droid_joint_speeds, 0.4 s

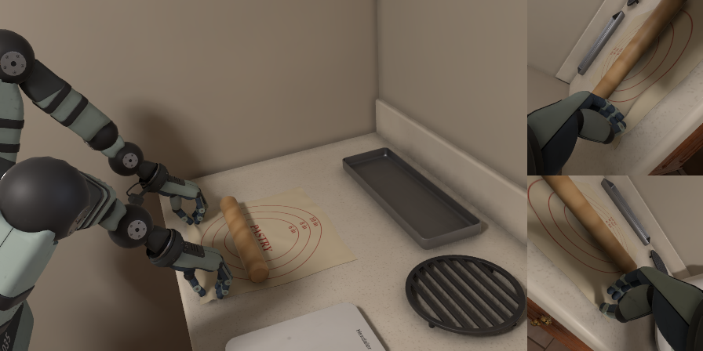R joints 134 -9 67 109 64 2 26, 432 64 13, 0 0 -100, 100 1 0, 17, tips 13 24 105, 18 54 105, 4 53 105, -10 53 102. L joints 160 5 -27 135 -21 10 -22, 429 303 11, 1 -1 -100, -100 -1 -1, 1, tips 13 -35 102, 18 -48 104, 4 -49 104, -11 -47 102. Torso joints 650. Base. Camera 437 -642 609, 15 86 -48, 96 -24 -13

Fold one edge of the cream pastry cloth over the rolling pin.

[-0.02, 0.00, -0.02, -0.03, -0.02, 0.00, -0.04, 0.96, 0.000, 0.013, 0.000, 0.000, -0.017, 0.000, 0.000, -0.016, 0.000, 0.000, -0.021, 0.000, -0.02, 0.00, 0.01, -0.04, 0.00, -0.01, 0.02, 1.00, 0.001, -0.011, -0.006, -0.001, 0.010, -0.005, 0.000, 0.007, -0.002, 0.000, 0.002, 0.000, 0.000, 0.000, 0.000, 0.000]
